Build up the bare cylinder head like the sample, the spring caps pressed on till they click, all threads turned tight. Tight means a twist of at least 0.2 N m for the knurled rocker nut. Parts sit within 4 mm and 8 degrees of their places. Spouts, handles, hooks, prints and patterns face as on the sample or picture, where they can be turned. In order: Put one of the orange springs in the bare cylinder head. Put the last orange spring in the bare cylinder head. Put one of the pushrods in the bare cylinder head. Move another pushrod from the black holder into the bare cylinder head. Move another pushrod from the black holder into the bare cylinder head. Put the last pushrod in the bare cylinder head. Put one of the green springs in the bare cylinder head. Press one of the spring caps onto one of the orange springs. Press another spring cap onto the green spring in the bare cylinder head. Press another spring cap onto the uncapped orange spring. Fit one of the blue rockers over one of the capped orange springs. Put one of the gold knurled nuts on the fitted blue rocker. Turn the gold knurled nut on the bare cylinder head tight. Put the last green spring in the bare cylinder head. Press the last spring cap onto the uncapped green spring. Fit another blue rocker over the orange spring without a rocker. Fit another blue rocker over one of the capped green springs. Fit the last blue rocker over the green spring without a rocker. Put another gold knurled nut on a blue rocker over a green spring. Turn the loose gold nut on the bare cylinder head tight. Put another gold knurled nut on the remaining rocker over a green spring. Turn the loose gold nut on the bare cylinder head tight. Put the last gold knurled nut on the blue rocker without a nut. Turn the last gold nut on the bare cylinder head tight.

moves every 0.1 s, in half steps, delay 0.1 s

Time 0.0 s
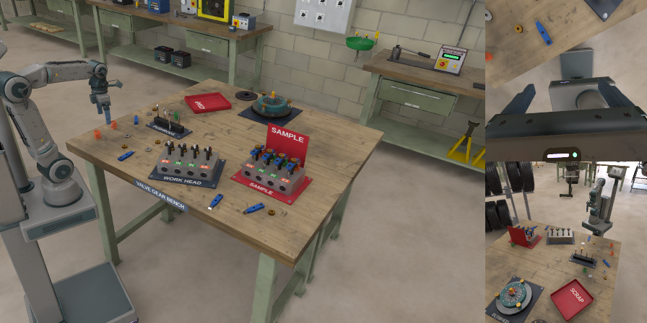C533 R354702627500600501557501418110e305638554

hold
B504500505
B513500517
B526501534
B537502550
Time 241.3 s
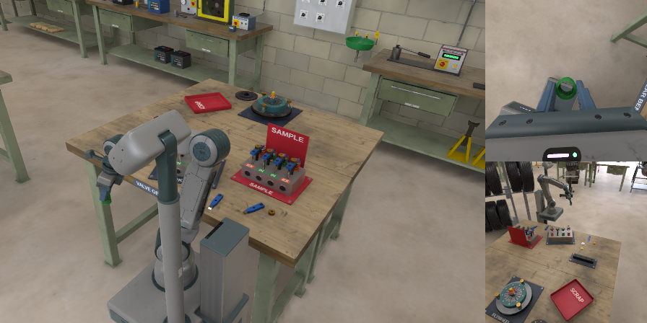C533 R385719510467594504512500599034e482640475

B570500499
B569500499
B567500500
B564500500
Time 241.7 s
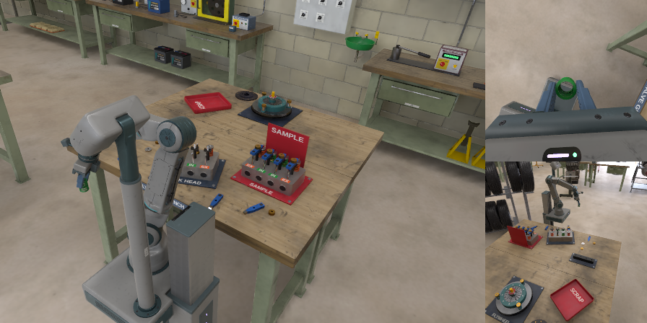C533 R358719527467594504512500599034e456640492

B561500500
B558500500
B555500500
B552500500
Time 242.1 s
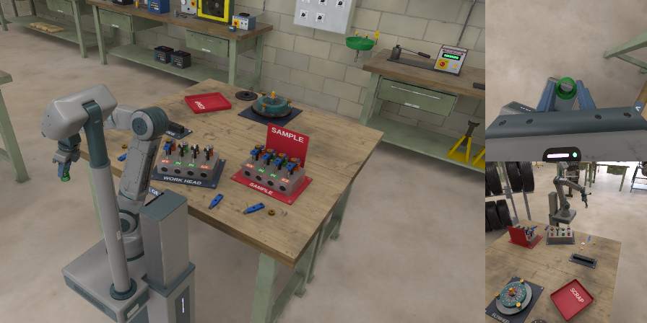C533 R333719543467594504512500599034e428640510

B548500500
B543500500
B539500500
B535500500
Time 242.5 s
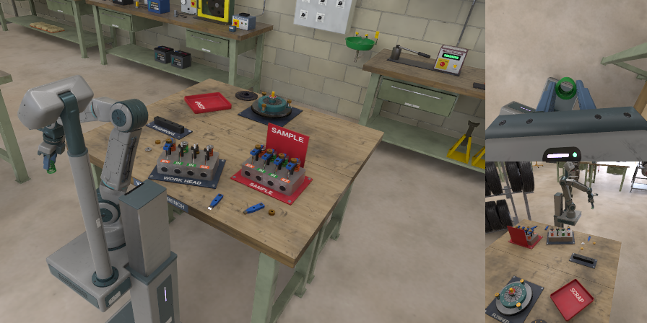C533 R317719553467594504512500599034e415640518

B530500500
B525500500
B521500500
B516500500
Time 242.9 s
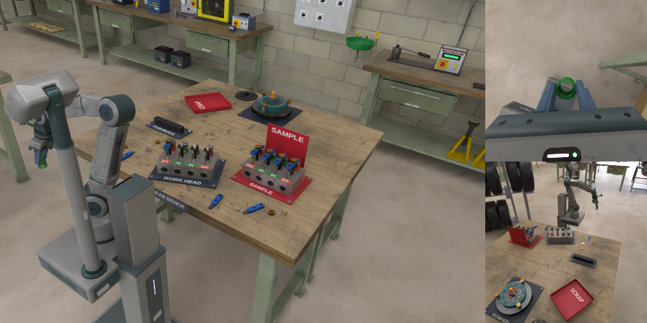C533 R306719560467594504512500599034e404640525

B511500500
B505500500
B501500498
B500500494
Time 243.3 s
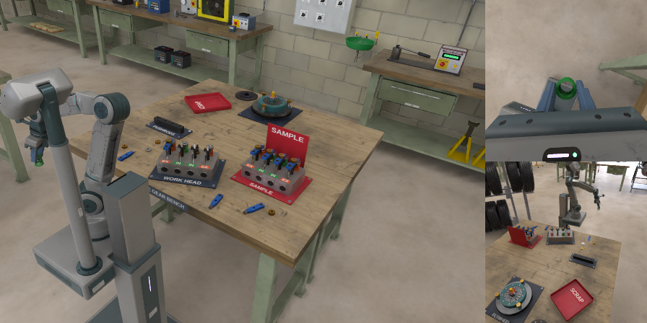C533 R302719563467594504512500599034e399640528

B500500487
B500500479
B500500471
B500500465
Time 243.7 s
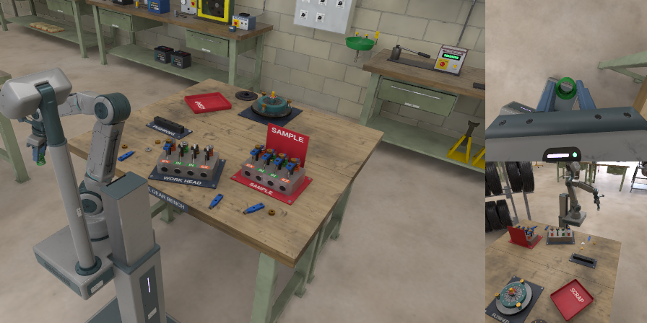C533 R304719567467594506516500599034e400640527

R500500502 B500500460
B500500455
B500500449
B500500443
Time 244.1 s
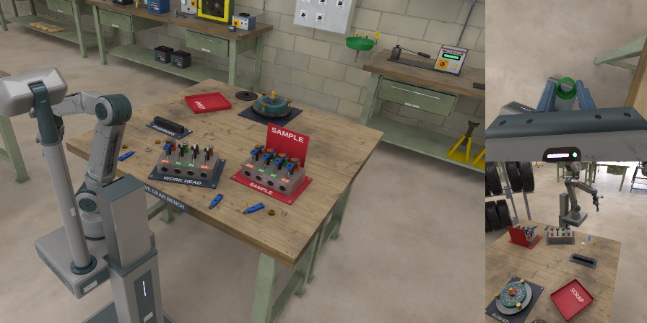C533 R311719575468594509527500596034e402640525

B500500438
B500500434
B500500430
B500500426
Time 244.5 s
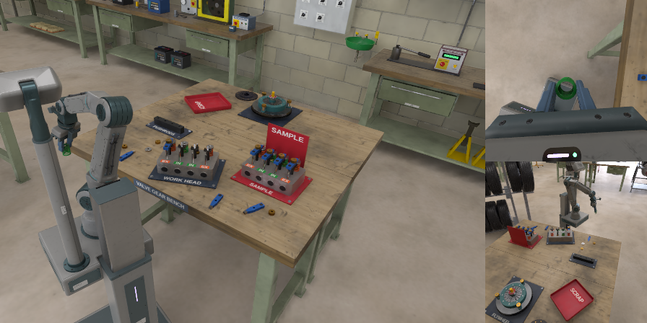C533 R323719587470594515544500590034e404640522

R502500500 B500500423
B500500420
B500500418
B500500416
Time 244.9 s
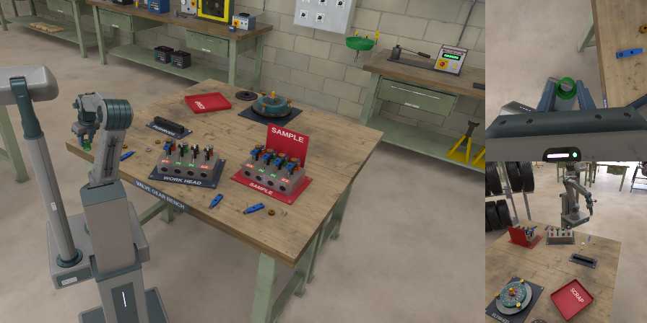C533 R345719600475594522566500575034e406640515

B500500415
R500500502500502500500 B500500415
B500500415
R500498500 B500500416
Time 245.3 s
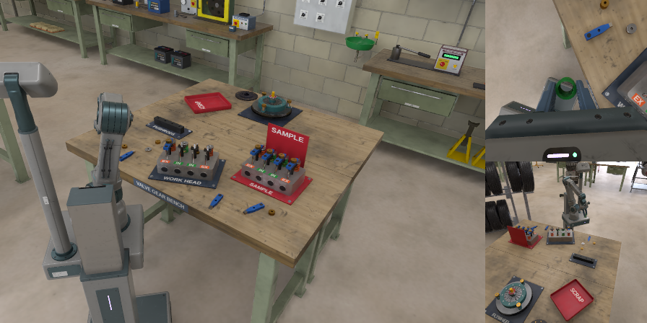C533 R366719607481594527581500558034e406640511

B500500417
B500500419
B500500422
B500500425
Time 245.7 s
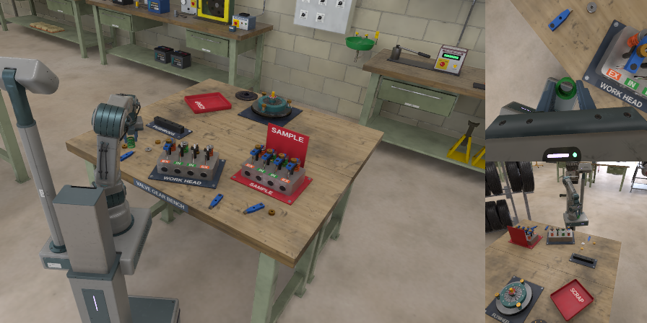C533 R390719608488594531593500536034e405640505

B500500428
B500500432
B500500437
B500500443
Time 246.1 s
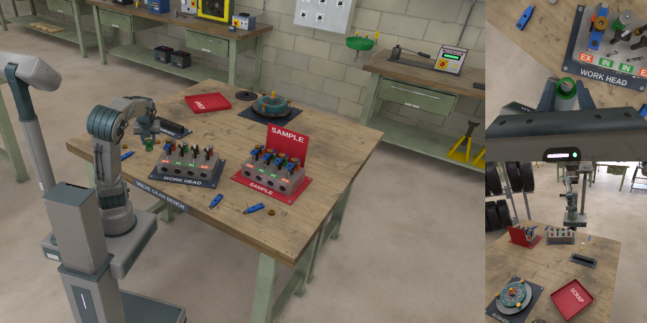C533 R411719604495594533599500515034e403640501

R498500500 B500500448
B500500453
B500500459
B500500465
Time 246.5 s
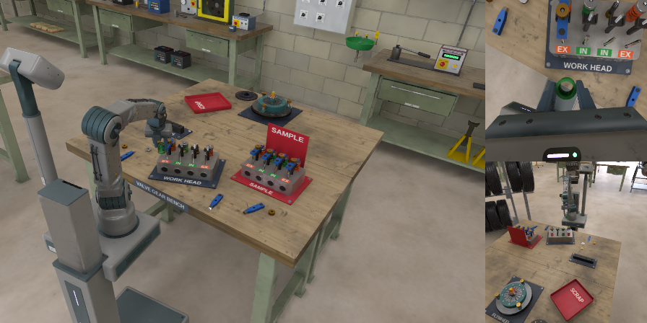C533 R425719599501594533600500499034e401640498

B500500472
R500500500500498500500 B500500478
B500500485
R498500500 B500500492
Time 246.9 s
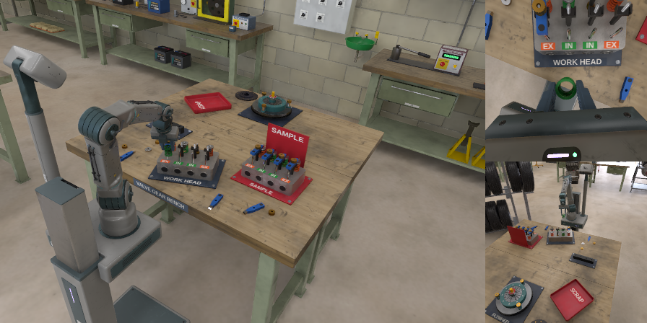C533 R433719595504594533600500490034e399640496

hold
hold
hold
R500488500 B500500500
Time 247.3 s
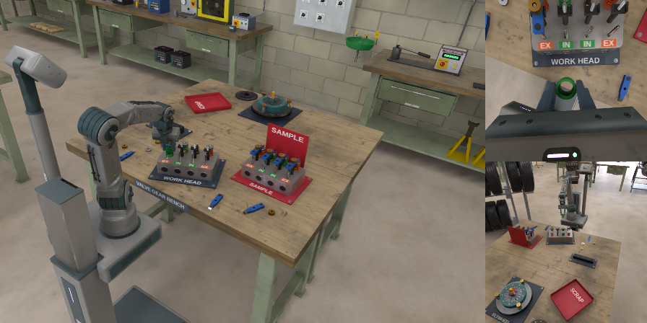C533 R434719594504594533599500489034e399640496

R500476502
R507476513
R516484530
R527494556500502500500
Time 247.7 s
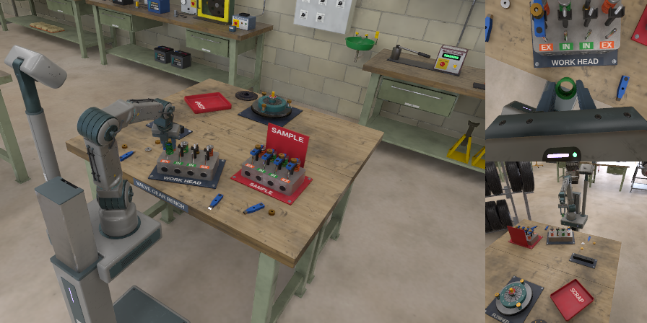C533 R434715595504594533599500489034e399640497

R537500577
R543506586500502500500
R545510589500502500500
R545514589
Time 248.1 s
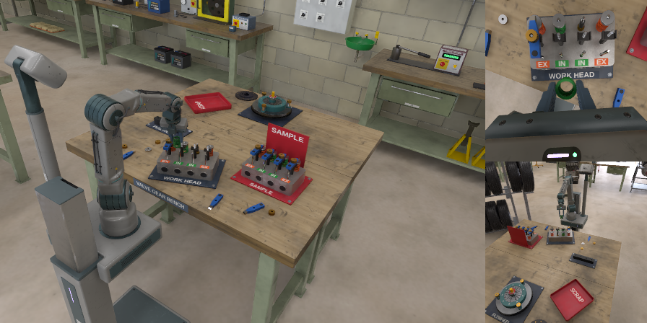C533 R441715610504594533599500488034e399636516

R545516589502504500500
R545520587
R543524586
R542530582502502500500
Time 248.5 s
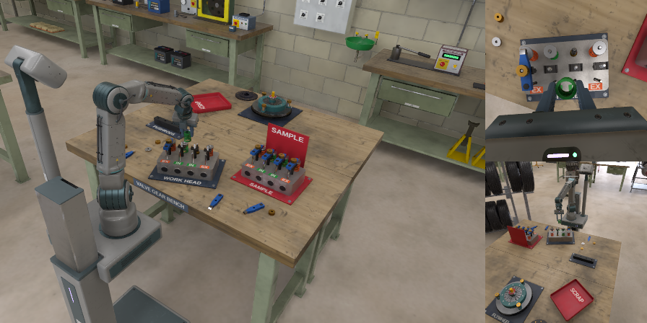C533 R451718630504594533599500486034e396638545

R538534574
R528534554500502500500
R516534534
R507530515
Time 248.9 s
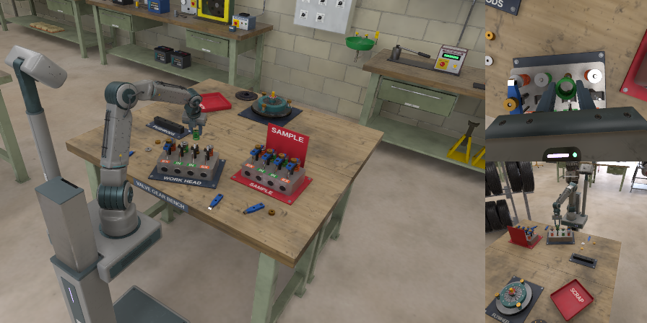C533 R459726646505595532599500485034e398645566

R503524504e497508515
R500514498
hold
hold
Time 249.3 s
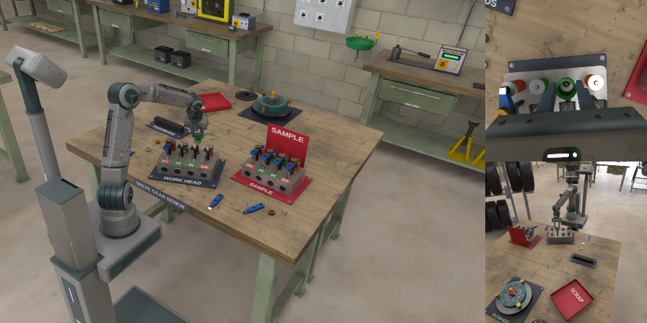C533 R460731648505594533599500485034e398647570

hold
R500510498
R497520496
R498530498
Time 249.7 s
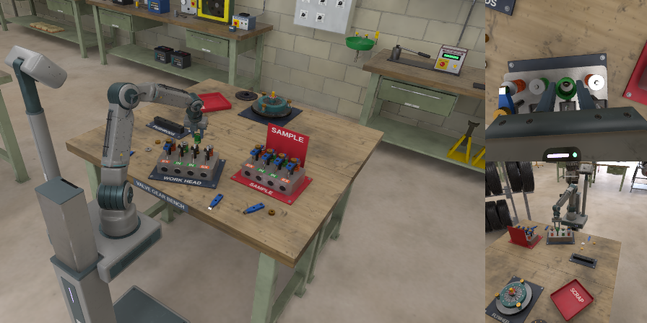C533 R459732647505594533599500485034e398647570

R500538498
R500542500
R500540500
R500534498
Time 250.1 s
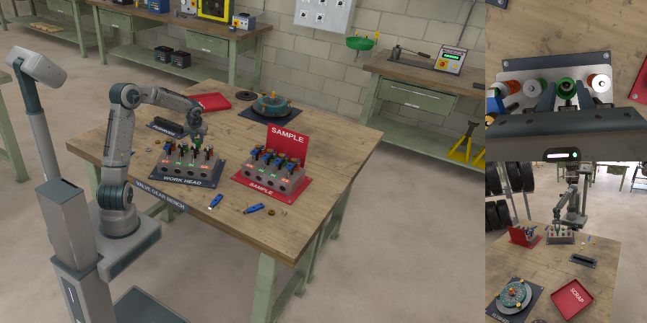C533 R459740647505594533599500485034e399648572

R500526498
R500520500
R500516500
R500514500
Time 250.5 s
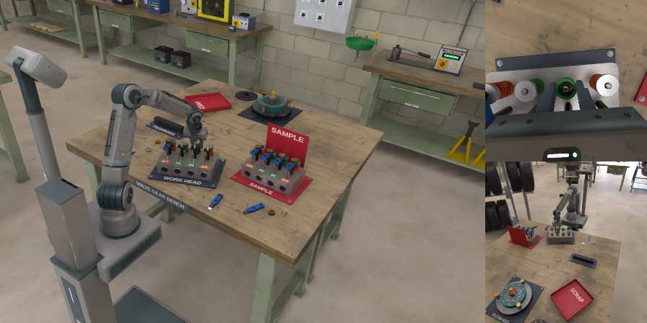C533 R459746647505594533599500484034e400650574

R500510500
hold
R500504498
hold
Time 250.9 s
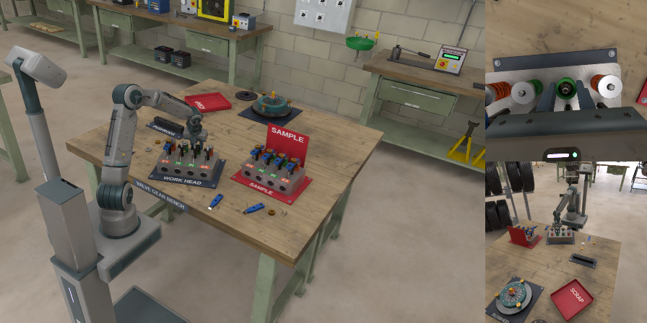C533 R459748647505594533599500485034e401650575

hold
R500500500500500500500
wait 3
R500500500500500500510
R500500500500500500508
hold
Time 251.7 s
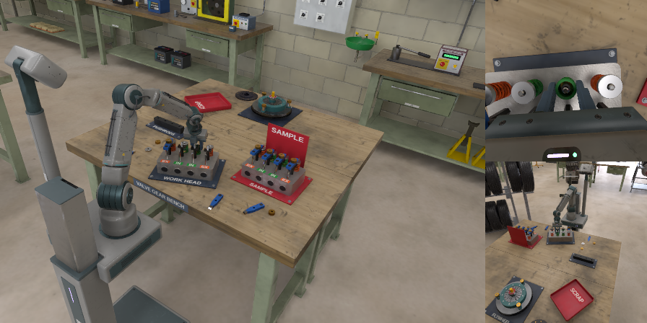C533 R459748647505594533599500485043e401650574

hold
R502492500
R502476500
R500462500496500501500
R498452498486500503500
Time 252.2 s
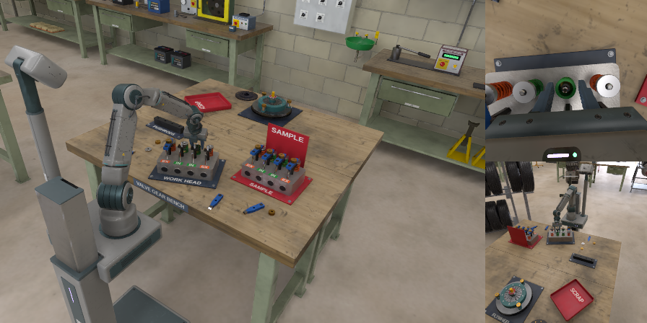C533 R459745647505594533599500485042e400649574

R488452500480500502500
R469460508478500502500
R445468521478500504507
R423480533476500504500
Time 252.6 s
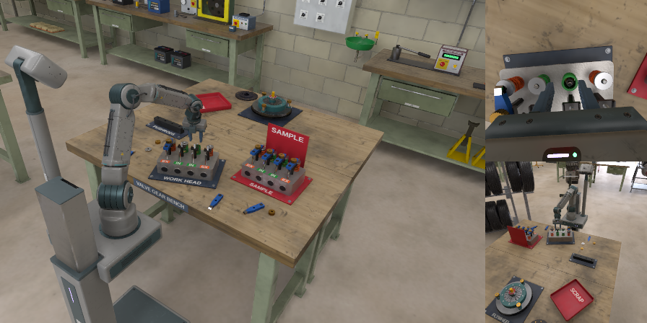C533 R456736648503598521599500485042e397650575

R408490540476500502500e458522536
R400498543478500502500e456528539
R398506544482500503500e460530536
R402514543e462524527
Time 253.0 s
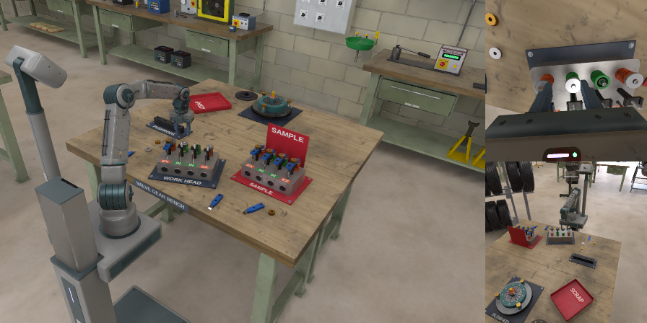C533 R437733656501600504599500485049e389654582

R403520545
R403526545500500500500
R405532546
R409540546
